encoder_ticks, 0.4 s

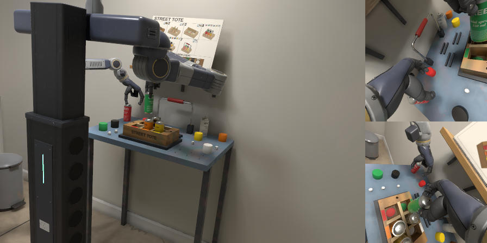R joints 23 82 -76 102 63 -75 37, 469 26 225, 0 0 -100, 76 65 0, 37, tips 15 20 124, 25 72 125, 6 72 125, -10 42 56, -22 42 51. L joints 51 76 -84 84 83 -58 -12, 570 192 142, -1 -1 -100, -75 66 0, 60, tips 15 -9 125, 24 -84 125, 6 -84 125, -10 -40 66, -22 -39 59. Torso joints 598. Base. Camera -727 -706 460, 88 39 -25, 43 -90 11
2315,2982,1184,3212,2765,1191,2465,37,15,20,124,25,72,125,6,72,125,-10,42,56,-22,42,51,2633,2913,1091,3000,2993,1392,1912,60,15,-9,125,24,-84,125,6,-84,125,-10,-40,66,-22,-39,59,598,0,0,2048

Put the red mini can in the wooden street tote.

2290,2917,1113,3193,2674,1248,2492,22,17,43,118,22,61,122,6,60,121,-10,42,56,-21,41,52,2622,2917,1144,2819,3072,1354,1726,60,15,-9,125,24,-84,125,7,-84,125,-10,-40,66,-21,-39,59,599,0,0,2048
